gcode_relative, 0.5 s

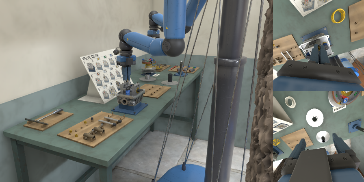R 562 -393 265, 0 0 -100, 0 -100 0, 94. L 376 159 164, 0 0 -100, -36 -93 0, 9. Base. Camera -435 1143 484, 57 -76 -30, -80 -60 0

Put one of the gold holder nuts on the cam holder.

T2 G91 G1 X-0.5 Y-0.8 Z-4.3 A0.0 B0.0 C0.0 S0.5
